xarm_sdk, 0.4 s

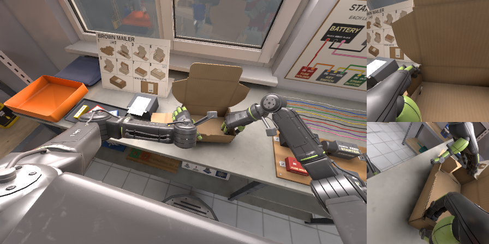R 471 -98 37, 3 -5 -100, -17 98 -5, 5, tips 15 36 124, 23 55 123, 5 56 123, -10 43 54, -22 42 51. L 448 80 76, 36 -26 -90, -73 -67 -9, 96, tips 15 36 106, 21 -130 107, 5 -128 108, -11 -133 103, -31 -125 84. Base. Head 16 54. Camera 90 19 595, 56 16 -81, 28 -96 0
right.set_servo_cartesian([470.7, -97.8, 37.4, -176.9, 0.9, -170.1])
right.set_gripper_position(43)
right.move_thumb(15.2, 35.8, 123.5)
right.move_index(22.6, 55.0, 122.9)
right.move_middle(5.4, 56.3, 122.7)
right.move_ring(-9.7, 43.1, 53.6)
right.move_little(-21.8, 41.6, 50.8)
left.set_servo_cartesian([448.4, 80.1, 75.9, -174.0, -25.7, -50.1])
left.set_gripper_position(850)
left.move_thumb(14.9, 36.3, 106.3)
left.move_index(20.8, -129.7, 107.2)
left.move_middle(4.6, -128.3, 108.0)
left.move_ring(-11.1, -132.8, 102.5)
left.move_little(-30.6, -124.6, 83.8)
base.move(0.0, 0.0, 0.0)
head.move(16.0, 54.3)

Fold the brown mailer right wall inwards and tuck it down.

right.set_servo_cartesian([471.1, -95.4, 38.2, -177.1, -0.5, -170.3])
right.set_gripper_position(0)
right.move_thumb(16.8, 53.4, 116.9)
right.move_index(22.2, 52.1, 121.7)
right.move_middle(5.3, 52.1, 121.1)
right.move_ring(-9.9, 43.0, 55.6)
right.move_little(-21.2, 41.7, 50.7)
left.set_servo_cartesian([441.2, 92.9, 122.2, -172.6, -21.7, -53.7])
left.move_thumb(15.0, 36.2, 106.5)
left.move_index(20.7, -129.7, 107.2)
left.move_middle(-7.6, -141.0, 99.7)
left.move_ring(-2.7, -124.4, 106.5)
left.move_little(-31.0, -125.5, 82.9)
base.move(0.0, 0.1, 0.0)
